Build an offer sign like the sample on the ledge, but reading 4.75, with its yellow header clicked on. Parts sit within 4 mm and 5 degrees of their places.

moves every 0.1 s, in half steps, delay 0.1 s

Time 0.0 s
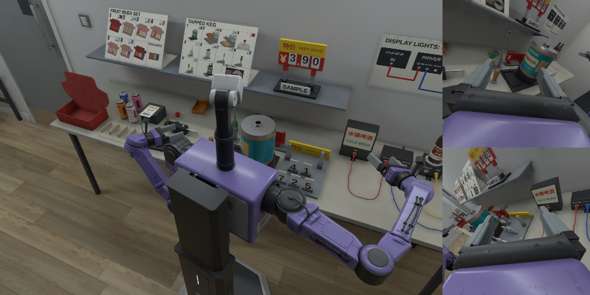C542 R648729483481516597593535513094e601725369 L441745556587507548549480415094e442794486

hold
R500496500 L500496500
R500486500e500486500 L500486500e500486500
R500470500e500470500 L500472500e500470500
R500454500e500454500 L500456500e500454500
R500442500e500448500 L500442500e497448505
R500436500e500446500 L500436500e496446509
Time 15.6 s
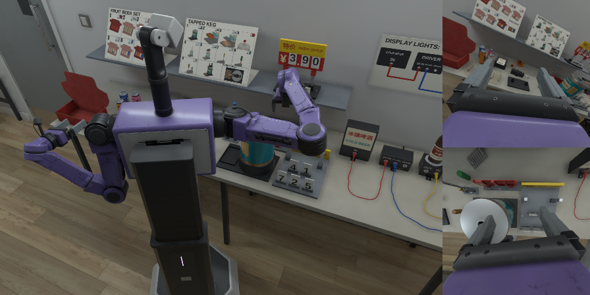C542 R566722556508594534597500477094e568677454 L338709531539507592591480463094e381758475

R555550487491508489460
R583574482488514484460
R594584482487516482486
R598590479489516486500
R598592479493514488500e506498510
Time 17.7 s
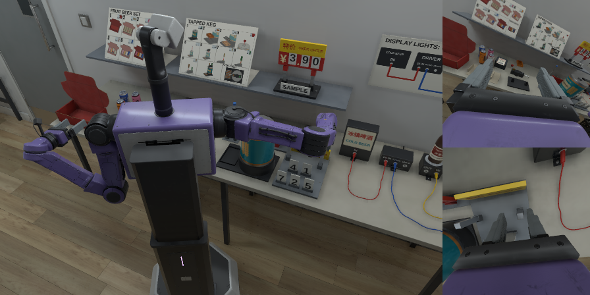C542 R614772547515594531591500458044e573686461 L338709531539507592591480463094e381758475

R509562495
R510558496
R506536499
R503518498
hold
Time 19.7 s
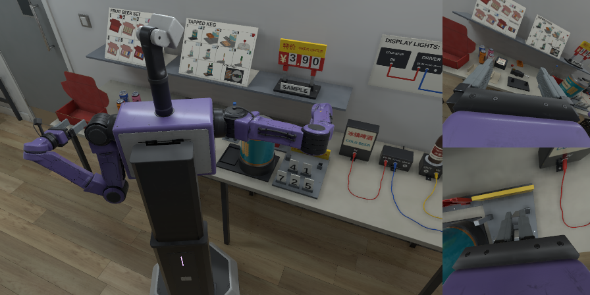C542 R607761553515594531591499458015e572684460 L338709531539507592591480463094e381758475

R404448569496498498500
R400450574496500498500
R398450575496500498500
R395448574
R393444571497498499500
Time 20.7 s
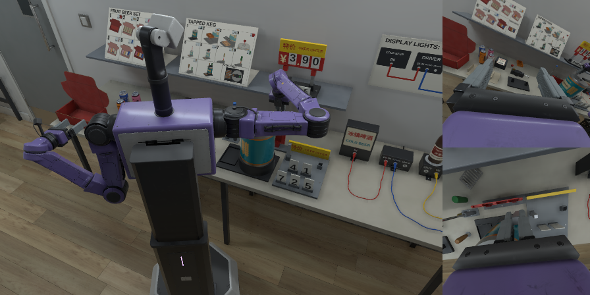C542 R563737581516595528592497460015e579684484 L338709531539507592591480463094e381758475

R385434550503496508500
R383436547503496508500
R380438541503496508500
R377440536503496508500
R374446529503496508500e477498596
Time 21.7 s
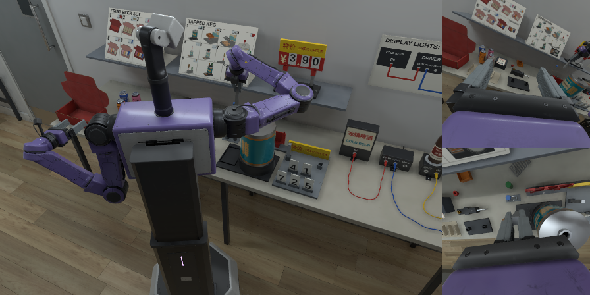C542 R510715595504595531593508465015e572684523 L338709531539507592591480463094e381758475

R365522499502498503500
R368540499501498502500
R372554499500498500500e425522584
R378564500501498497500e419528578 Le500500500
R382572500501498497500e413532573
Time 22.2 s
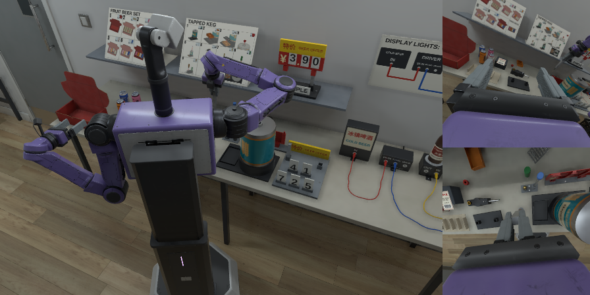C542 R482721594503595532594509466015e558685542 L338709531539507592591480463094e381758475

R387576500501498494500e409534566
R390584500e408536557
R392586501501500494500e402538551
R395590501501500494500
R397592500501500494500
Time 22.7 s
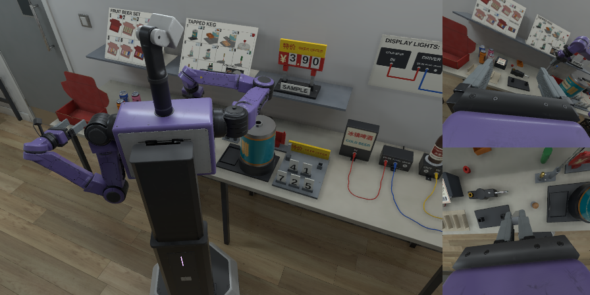C542 R459738594506595532594505466015e539692556 L338709531539507592591480463094e381758475

R400594501501498494500
R402596502
R407600501501498494500
R416600500
R437590501501500497500
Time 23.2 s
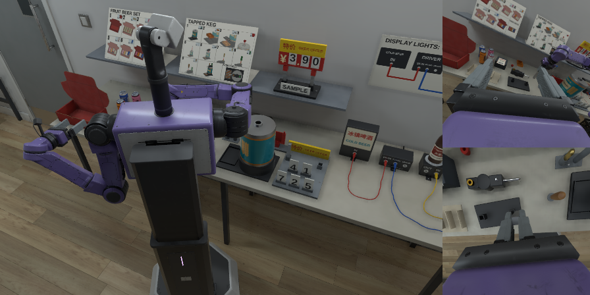C542 R437758594510594532594501467015e516701562 L338709531539507592591480463094e381758475

R463574502
R484548501
hold
hold
hold
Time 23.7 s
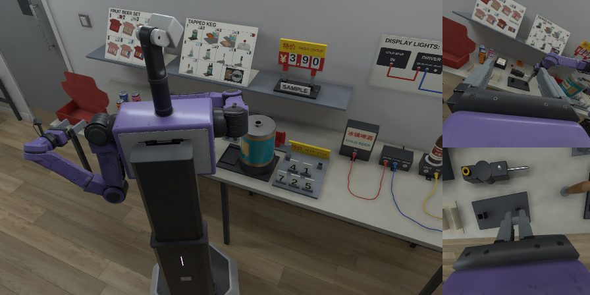C542 R430770594511594532594500467015e506708560 L338709531539507592591480463094e381758475

hold
R504506507
R507512512501500497500
R509516511
R503516505
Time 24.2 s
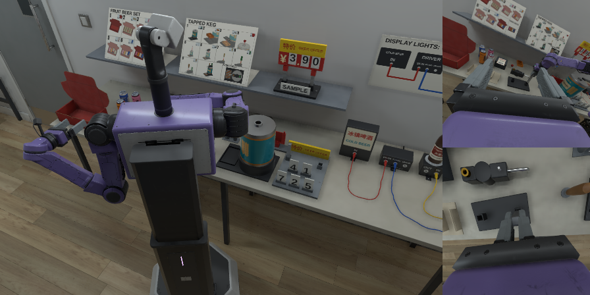C542 R431771596512594532594500467015e506709560 L338709531539507592591480463094e381758475

R500520500
R500524500
R500532500
R500538500
R503540501500500500500
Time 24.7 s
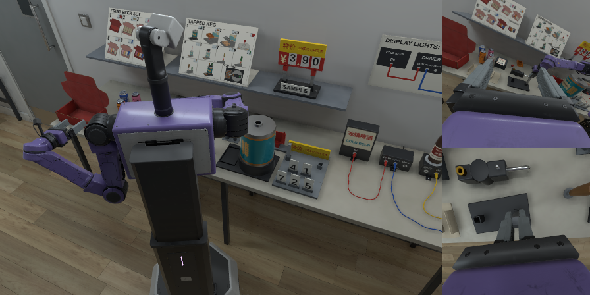C542 R431776596512594533594500467015e506711559 L337709531539507592591480463094e381758475

R503534501
hold
R502510499
hold
hold
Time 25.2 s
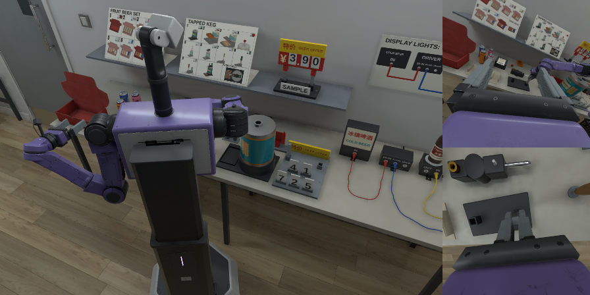C542 R431781596511594533594500467015e505714558 L337709531539507592591480463094e381758475

hold
R503504501500500500517
hold
hold
hold
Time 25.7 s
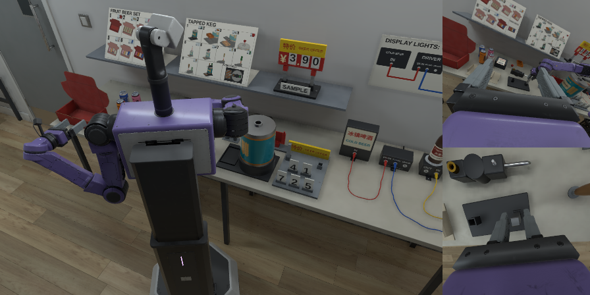C542 R432782596511594533594500467032e505714558 L338709531539507592591479463094e381758475

R500492500
R504462500
R513426502498496501500
R540402501498490501500
R568398500497484502500e590450508
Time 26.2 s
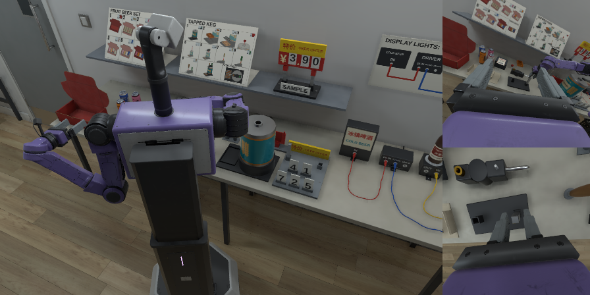C542 R433775596511594533595501468032e507711559 L337709531539507592591479463094e381758475

R594402500497480502500e613454496
R606408500496476505500
R612412502496476505500
R613416500496474505512
R615420499497474502500
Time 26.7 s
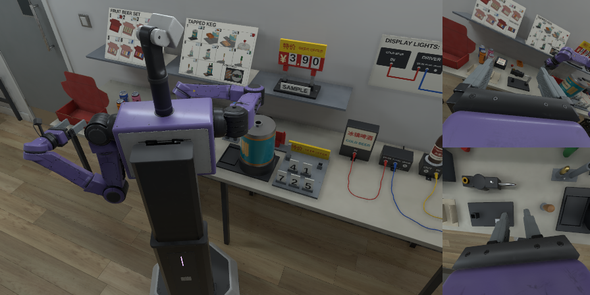C542 R452755596503595532598503483035e530702558 L338709531539507592591480463094e381758475

R618424500498472501500
R624430499499470498500
R628438498499470498500
R633446498500468496500
R636456496500466493500
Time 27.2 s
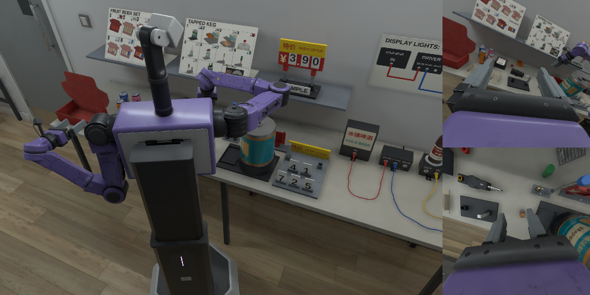C542 R478740597495595531600504504044e554693546 L338709531539507592591480463094e381758475

R638468495500464488500e577480403
R641482493500464486500 Le500502500
R644494493499464484500
R644500493499466484500
R644510493500466486500
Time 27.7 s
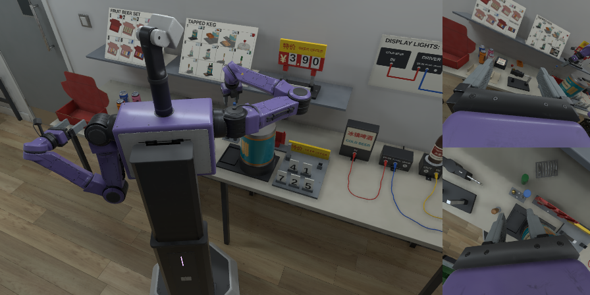C542 R507734596495595531595495530044e571688525 L338709531539507592591480463094e381758476

R644514493499466487500
R642520494498468489500
R642522494498468489500
R638528492497468492500
R636534484497468492500
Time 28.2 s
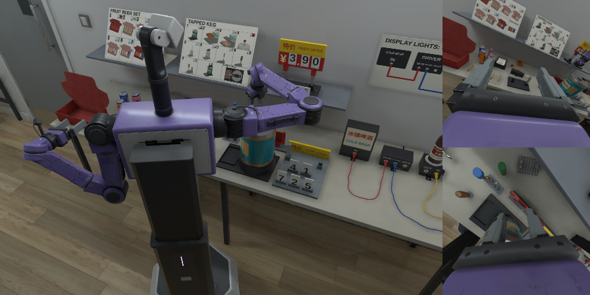C542 R537738595496596529585488552044e578686506 L338709531539507592591480463094e381758475

R629542472498466497500
R621550456497462502500
R605558437498460508500e500488432 Le500500500
R591566423497458514500
R574570410499460517500
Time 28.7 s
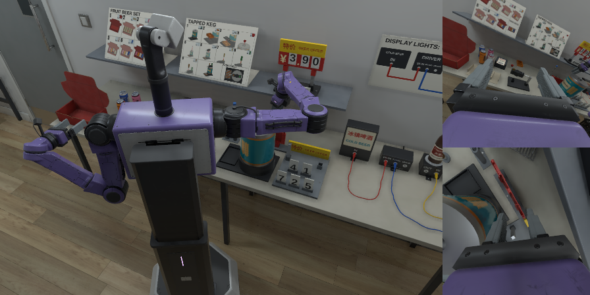C542 R563748587488596525568490573044e579686492 L338709531539507592591480463094e381758475

R559574402499460522500
R548582400500462523500
R541588406500466523500
R530582430501476516500
R518570456502484511500
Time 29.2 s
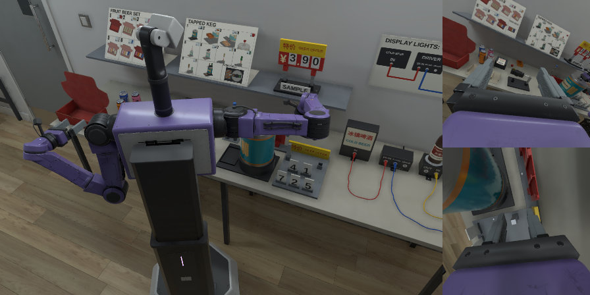C542 R575765567467593518546499589044e578684480 L338709531539507592591480463094e381758475

R508546479
hold
hold
hold
R498522501
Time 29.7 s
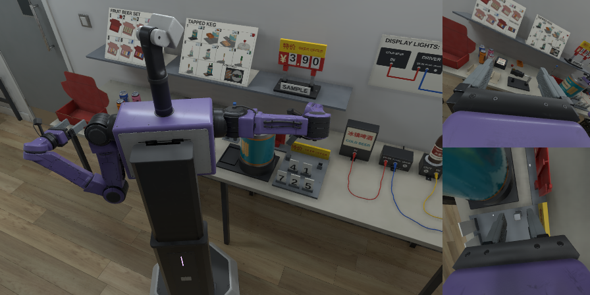C542 R577772563463591517542499591044e578685480 L338709531539507592591480463094e381758475

R499544503
R498558504497500499500
R499552503
R498534501
hold
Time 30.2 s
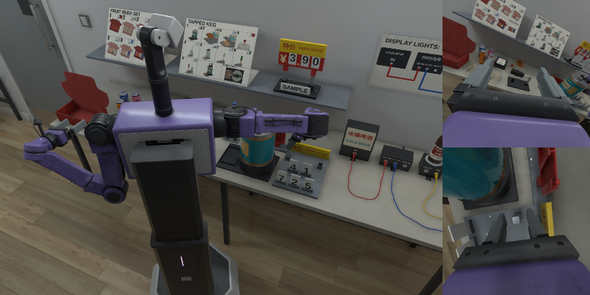C542 R576781563463592516542501591044e579686485 L338709531539507592591480463094e381758475

hold
R500500500500500500460
R500500500500500500460
R500500500500500500461
hold
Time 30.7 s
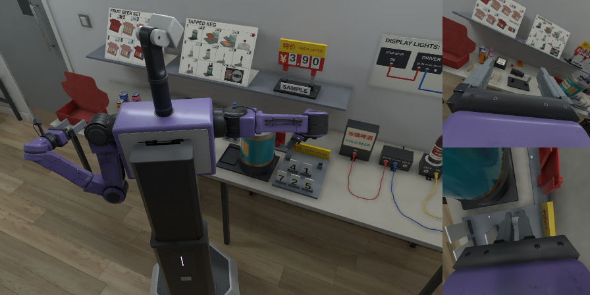C542 R576782563463592516542501591015e579687486 L338709531539507592591480463094e381758475

R500496500
R500474500
R500450500
R500432500
R497424502e494484471
R490424514501500497500e495484477
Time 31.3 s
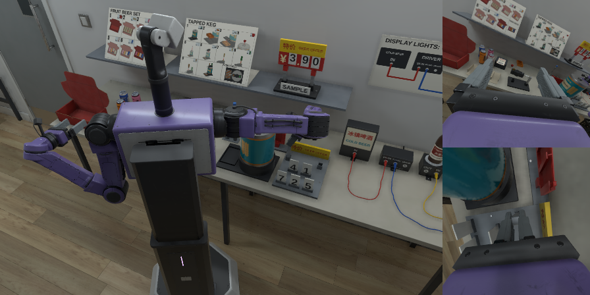C542 R577776563463592516542500591015e579686482 L338709531539507592591480463094e381758475

R479424527503500493500e497486488
R466424544503500489500
R456422558505502485500
R445422571506502482500
R439422580506502480500
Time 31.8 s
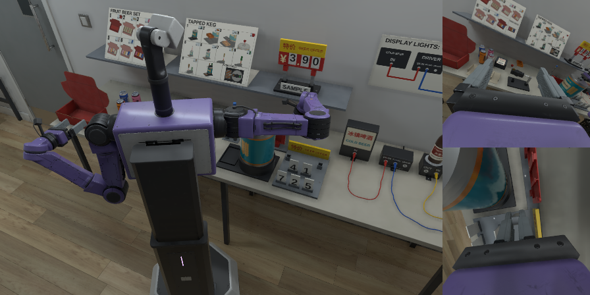C542 R572760569469593518542496591015e578683480 L338709531539507592591480463094e381758475

R431422583506500480500
R422422579506500480500
R412422571508500483500
R403422560508500486500
R396422548507500489500
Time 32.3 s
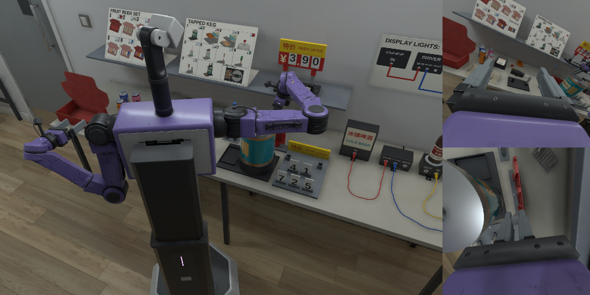C542 R557744586483596523541486590015e579685490 L338709531539507592591480463094e381758475

R390422540505500492500
R387424530504500495500
R383426523503498498500
R378432516503498498500
R375436511
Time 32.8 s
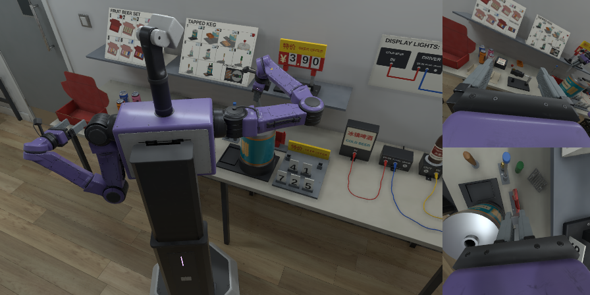C542 R534727594488596526540481589015e578685505 L338709531539507592591480463094e381758475

R370444510503498501500e474494587
R367454509502498503500e465498592
R364472512501498506500
R360488514500498507500
R360506514501496509500
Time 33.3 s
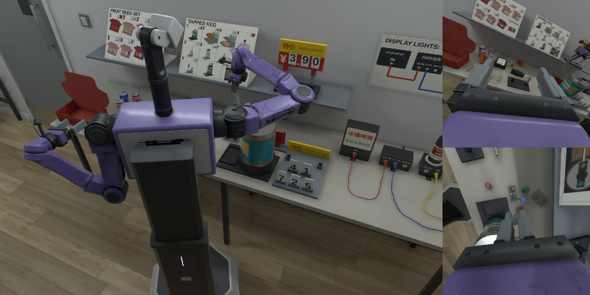C542 R506716596487595528539479590015e571684524 L338709531539507592591480463094e381758475

R361522515501496509500
R366542515499496510500
R370556514497496511500e433532574
R375566514497496511500e431542566 Le500500500
R376570516497496511500
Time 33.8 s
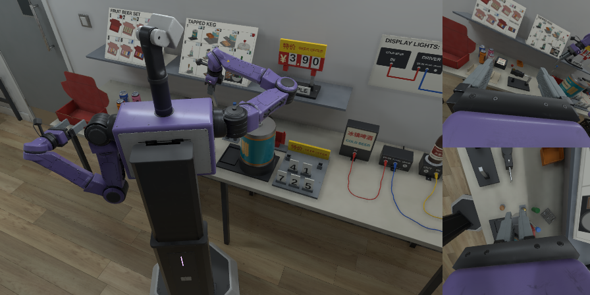C542 R477721599481595526538483591015e558686542 L338709531539507592591479463094e381758475

R376568516497496511500
R376570516497496511500
R375568514497496511500
R375566514496496509500
R375566514495498510500e402546535
